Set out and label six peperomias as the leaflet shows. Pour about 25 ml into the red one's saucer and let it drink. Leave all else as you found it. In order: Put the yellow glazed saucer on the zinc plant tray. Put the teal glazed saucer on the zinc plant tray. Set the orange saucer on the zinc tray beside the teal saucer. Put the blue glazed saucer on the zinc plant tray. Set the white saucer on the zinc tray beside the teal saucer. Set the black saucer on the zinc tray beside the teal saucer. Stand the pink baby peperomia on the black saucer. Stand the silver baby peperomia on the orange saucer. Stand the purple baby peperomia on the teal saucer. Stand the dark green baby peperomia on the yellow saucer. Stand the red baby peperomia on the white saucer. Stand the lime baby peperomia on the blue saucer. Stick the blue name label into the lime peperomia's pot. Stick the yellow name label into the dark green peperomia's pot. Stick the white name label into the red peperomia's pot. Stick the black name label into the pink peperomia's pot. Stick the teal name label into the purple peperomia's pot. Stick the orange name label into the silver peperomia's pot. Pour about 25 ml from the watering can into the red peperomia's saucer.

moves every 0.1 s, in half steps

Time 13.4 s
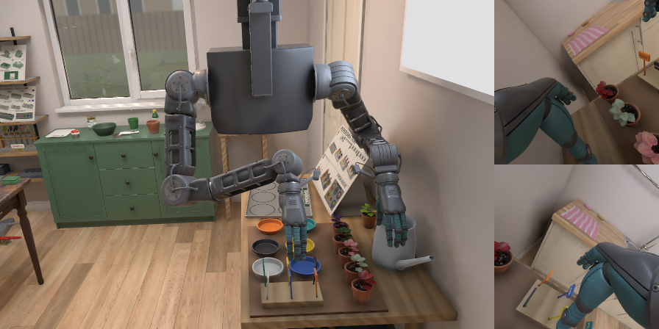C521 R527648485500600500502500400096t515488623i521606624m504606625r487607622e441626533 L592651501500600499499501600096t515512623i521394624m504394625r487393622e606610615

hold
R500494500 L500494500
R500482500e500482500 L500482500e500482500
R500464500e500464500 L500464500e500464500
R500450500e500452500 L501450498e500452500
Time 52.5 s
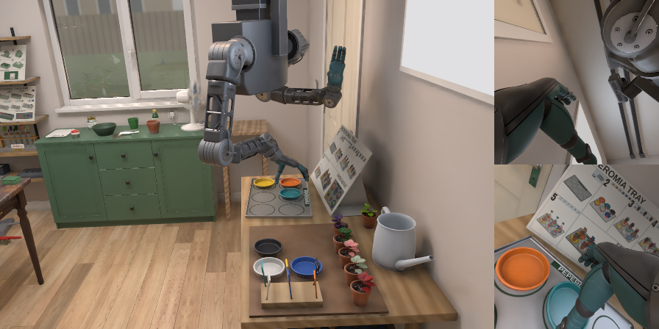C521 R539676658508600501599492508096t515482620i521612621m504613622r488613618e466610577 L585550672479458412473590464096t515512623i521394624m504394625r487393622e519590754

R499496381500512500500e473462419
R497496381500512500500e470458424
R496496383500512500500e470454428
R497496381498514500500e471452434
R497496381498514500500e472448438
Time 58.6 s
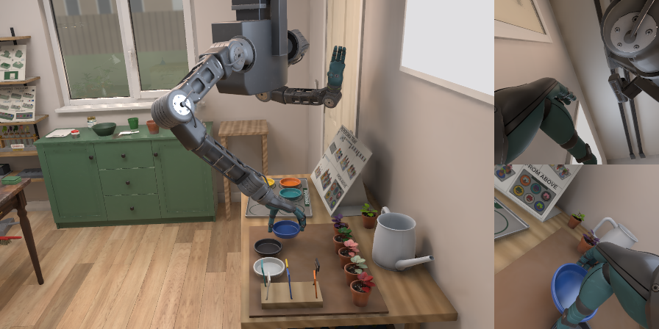C521 R524677561508600500599492510095t515490624i521601625m504601625r487598622e441562535 L585550672479458412473590464096t515512623i521394624m504394625r487393622e519590754

R467502609500462500500
R469500608502462500500
R469502608502464500500
R468502606500464500500
R468502606500462500500
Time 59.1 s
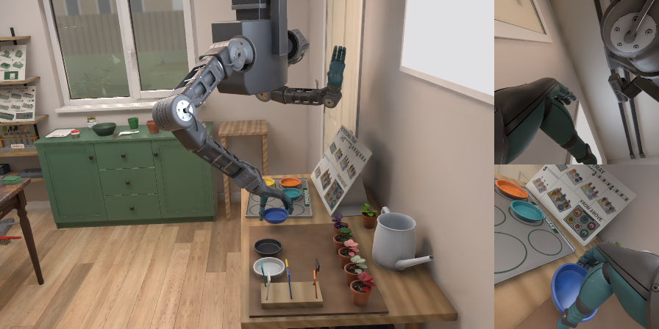C521 R515677589508600503591492541095t515490624i521601625m504601625r487598622e442566537 L585550672479458412473590464096t515512623i521394624m504394625r487393622e519590754

R468500606500462502500
R469500608500464502500
R469502608500464500500
R470502602500464500500
R472500593500468502500e553538500
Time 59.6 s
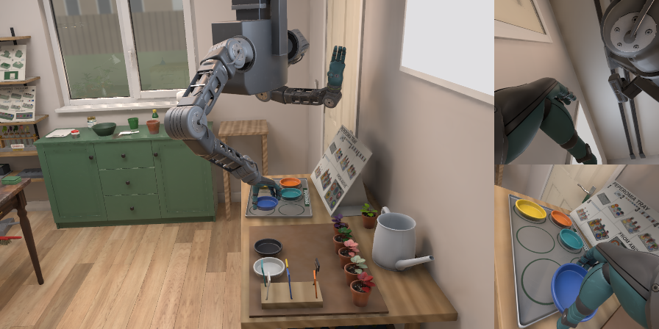C521 R507678616507600505573492568095t515490624i521601625m504601625r487598622e451574537 L585550672479458412473590464096t515512623i521394624m504394625r487393622e519590754

R479500572500476502500e547530501
R485500549500482500500t500512503i499490502m501495501
R492500524
hold
hold
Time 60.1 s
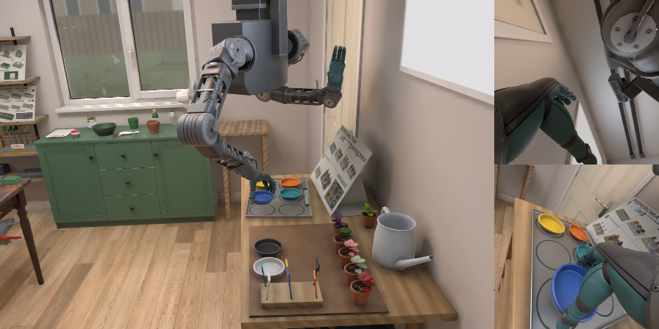C521 R504678627506600505563492577096t515489623i521600625m504600625r488598622e458579537 L586550672479458412473590464096t515512623i521394624m504394625r487393622e519590754

hold
R499514496
R499528494
R499540496
R500542498
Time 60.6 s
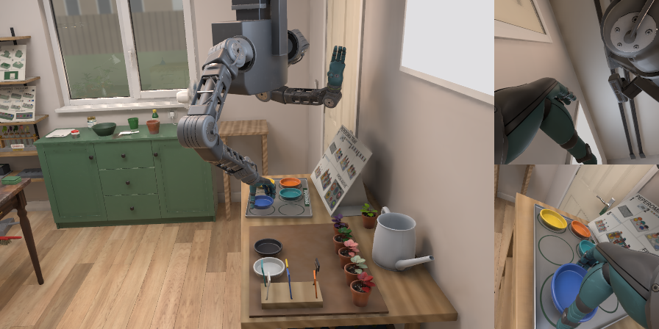C521 R504684626505600505563492577096t515489623i521600625m504600625r488598622e457581539 L586550672479458412473590464096t515512623i521394624m504394625r487393622e519590754

R500536500
R500524500t501510503i499493501m500497500
R502512500t500503501i500498500m500499500
Rt500499500i500501500m500501500r500501500
Rt499497498m500503500r500504500
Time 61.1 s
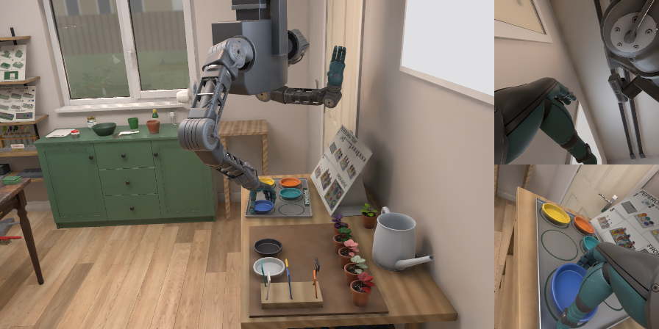C521 R504688626506600505563492577096t515487623i521602625m504601625r487598622e457584542 L585550672479458412473590464096t515512623i521394624m504394625r487393622e519590754

Rt499495498i500501501m500504500r500505500
Rt500497498i500503500
Rt500501500
Rt500503501i500505498m500503499r500506499
Rm500503499
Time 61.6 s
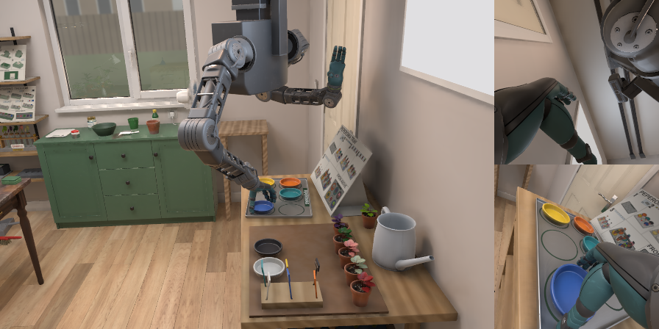C521 R504688626506600505563492577096t515486622i521605624m504606625r487605621e457584541 L586550672479458412473590464096t515512623i521394624m504394625r487393622e519590754

Ri500503499r500505499
Ri500502499
Rt500499500m500501500
hold
hold
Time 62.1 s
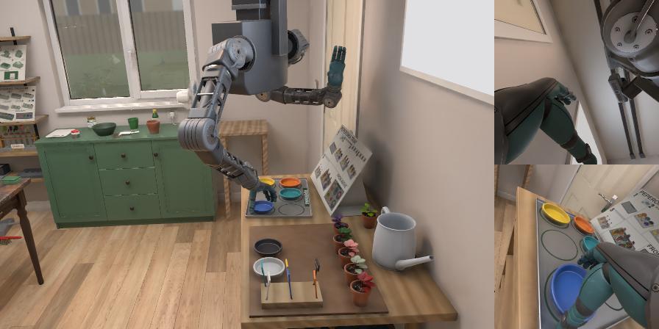C521 R504688626506600505563492577096t515486622i521607623m504608625r487608621e457584541 L586550672479458412473590464096t515512623i521394624m504394625r487393622e519590754

R500480500
R499460496500502500500t500496498i500505497m500505497r500505497
R500444472500510500500t500495497
R501444445500520500500
R501460417502530500500
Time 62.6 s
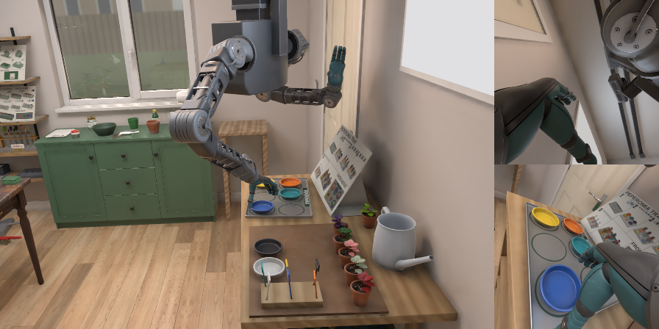C521 R504677619506600505570492571096t515481620i521612621m504613622r487613618e452576537 L586550672479458412473590464096t515512623i521394624m504394625r487393622e519590754

R501480403502536500500
R499494393500538500500e439444499
R501494392500540500500e454450501
R503494392500540500500
R503494392500540500500
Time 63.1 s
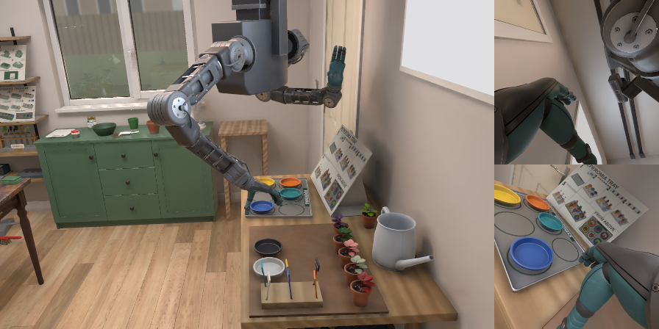C521 R504675592507600503590492543096t515481619i521612620m504613622r487613618e438562537 L585550672479458412473590464096t515512623i521394624m504394625r487393622e519590754

R503494392500540500500
R503492392500540500500
R503494392500542500500
R503494392500542498500
R504494394500540498500
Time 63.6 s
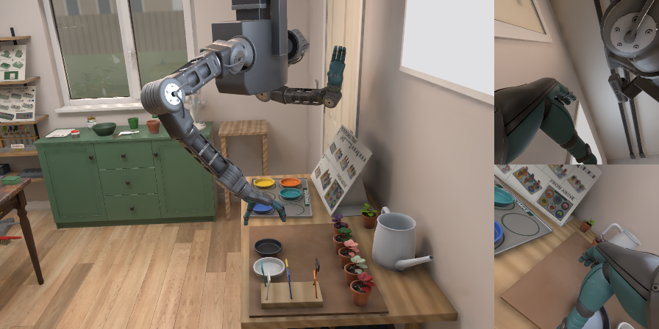C521 R505673565508600501599492509096t515481619i521612620m504613622r487613618e435552536 L586550672479458412473590464096t515512623i521394624m504394625r487393622e519590754

R502494394500540500500
R503492392500540500500
R503492392500540500500
R503494392500540500500
R502494394500540500500
